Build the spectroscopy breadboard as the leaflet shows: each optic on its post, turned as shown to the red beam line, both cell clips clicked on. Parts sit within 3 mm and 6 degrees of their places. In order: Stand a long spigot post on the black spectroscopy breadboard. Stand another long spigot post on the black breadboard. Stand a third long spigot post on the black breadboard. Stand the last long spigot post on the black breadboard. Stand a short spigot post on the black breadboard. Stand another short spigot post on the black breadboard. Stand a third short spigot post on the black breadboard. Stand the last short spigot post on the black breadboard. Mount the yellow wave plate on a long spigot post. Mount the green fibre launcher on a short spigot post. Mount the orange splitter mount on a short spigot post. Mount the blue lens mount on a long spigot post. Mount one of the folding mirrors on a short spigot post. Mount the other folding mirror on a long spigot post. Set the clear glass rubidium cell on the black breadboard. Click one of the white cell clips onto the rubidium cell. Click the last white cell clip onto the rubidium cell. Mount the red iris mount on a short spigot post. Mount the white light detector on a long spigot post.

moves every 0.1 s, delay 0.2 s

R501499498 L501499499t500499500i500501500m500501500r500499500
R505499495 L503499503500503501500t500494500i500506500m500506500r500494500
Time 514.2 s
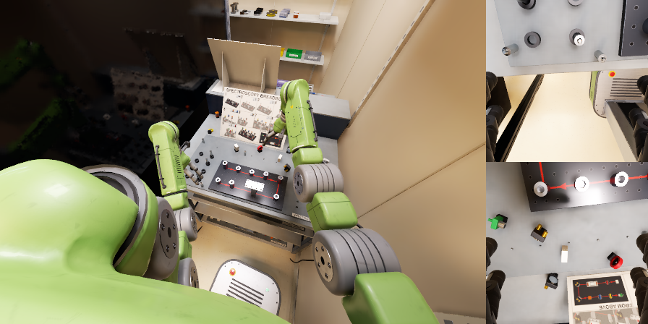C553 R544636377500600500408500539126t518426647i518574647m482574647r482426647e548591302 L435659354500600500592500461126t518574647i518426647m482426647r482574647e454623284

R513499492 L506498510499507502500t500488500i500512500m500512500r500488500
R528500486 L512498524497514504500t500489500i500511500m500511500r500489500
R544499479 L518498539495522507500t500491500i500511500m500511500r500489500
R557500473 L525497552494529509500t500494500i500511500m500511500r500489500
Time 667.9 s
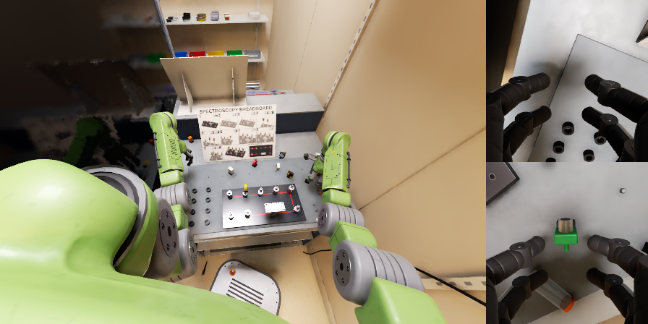C553 R592678359500600500544500590039t518472647i518527646m482528647r482473647e570619285 L425664374500600500591500542032t518524647i518476647m482477647r482524647e448618302

R500504498
hold
hold
hold
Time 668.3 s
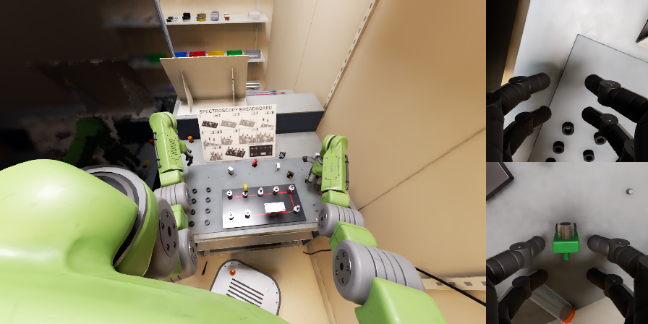C553 R592680359500600500544500590039t518472647i518527646m482528647r482473647e570619285 L425664374500600500591500542032t518524647i518476647m482477647r482524647e448618302

Rt500507500i500495501m500494500r500506500
Rt500512500i500490501m500488500r500512500
Rt500513500i500488500m500488500r500512500
Rt500506500i500492500m500493500r500507500
Rt500501499i500499499m500494499r500506499
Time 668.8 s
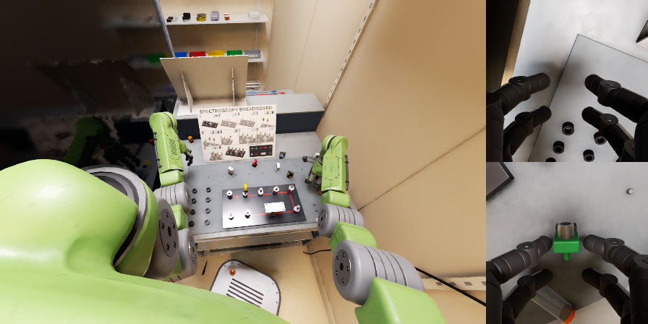C553 R592680359500600500544500590022t518482647i518520647m482518647r482482647e570619285 L425664374500600500591500542032t518524647i518476647m482477647r482524647e448618302

Rt500509496i500487495m500490496r500510496
Rt500517493i500477490m500481491r500519491
Rt500523489i500469484m500475486r500525486
Ri500469485m500482490r500518490
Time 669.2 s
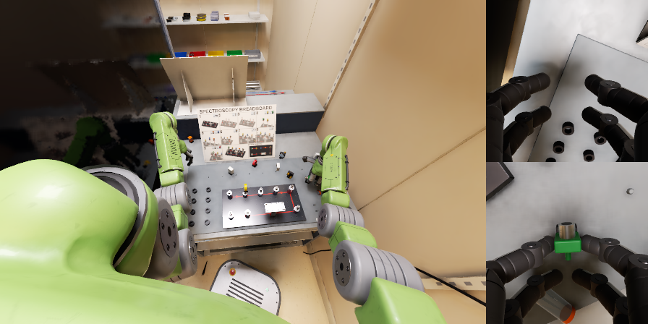C553 R592680359500600500544500590019t518484647i518519647m482507643r482493643e570619285 L425664374500600500591500542032t518524647i518476647m482477647r482524647e448618302

Rt500522490m500483491r500517491
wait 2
R500492498500498500500
R497481498500495500500
R488464498500487500500
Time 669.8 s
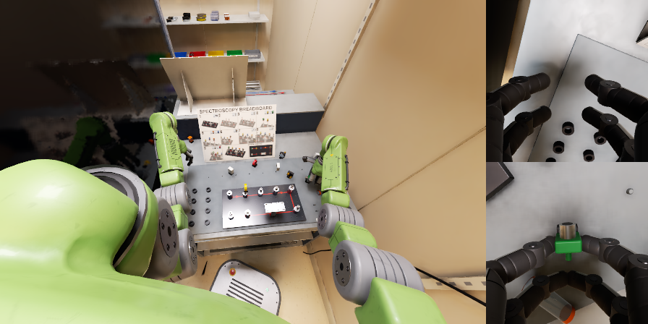C553 R592680359500600500544500590018t518485646i518518646m482505642r482495642e570619285 L425664374500600500591500542032t518524647i518476647m482477647r482524647e448618302

R479451497500477500500
R468446496499467500500
R461447496499460501500
R459458496499459501500
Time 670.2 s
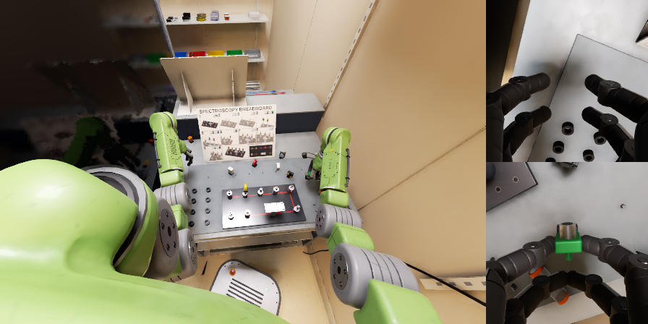C553 R586665359501600501521499598018t518485646i518518646m482505642r482495642e566619285 L425664374500600500591500542032t518524647i518476647m482477647r482524647e448618302

R462473496499462500500
R463484496498463500500
R457491494498458500500
R451496493499454501500
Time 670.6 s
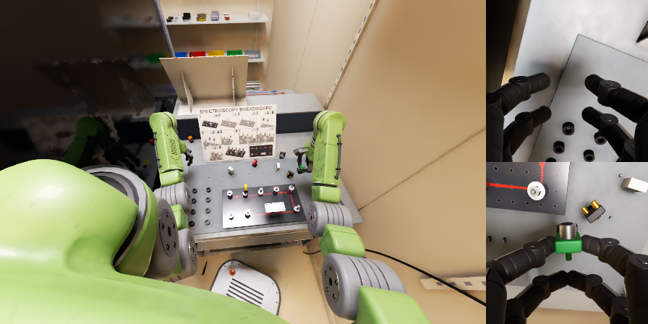C553 R570650358501600500465500594018t518485646i518518646m482505642r482495642e559614286 L426664374500600500591500542032t518524647i518476647m482477647r482524647e448618302

R447499492499451501500
R446498492499451501500
R446499490499451500500
R446499489499451501500
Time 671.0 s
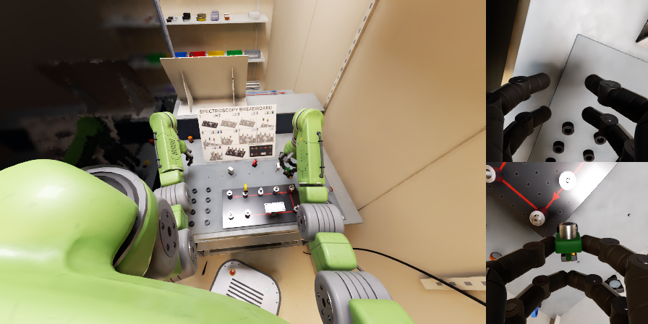C553 R549648356501600499414501552018t518485646i518518646m482505642r482495642e549612283 L426664374500600500591500542032t518524647i518476647m482477647r482524647e448618302

R445499488499450501500
R445499487500450501500
R446500485500451501500
R447499483499452501500
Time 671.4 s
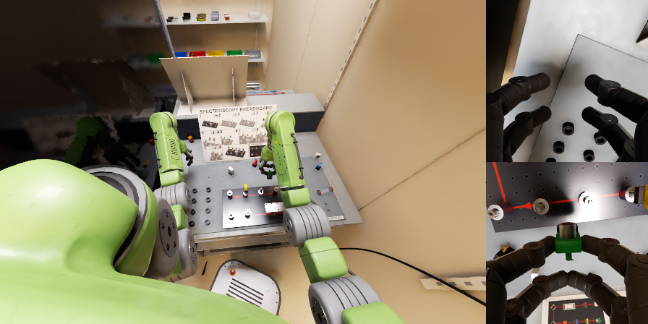C553 R526648352501600499402501482018t518485646i518518646m482505642r482495642e538610280 L426664374500600500591500542032t518524647i518476647m482477647r482524647e448618302

R446498482499451501500
R448499482499451501500
R450500481499451501500
R453502481499453501500
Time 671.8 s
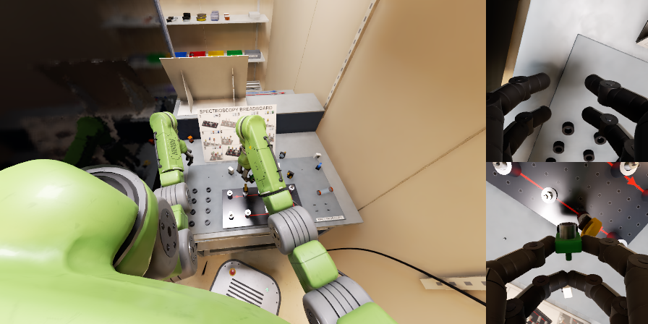C553 R503648346502600498437500422018t518485646i518518646m482505642r482495642e528607277 L426664374500600500591500542032t518524647i518476647m482477647r482524647e448618302

R461511483500460501500
R471521487500470501500
R483523492500482501500
R493519496500492501500
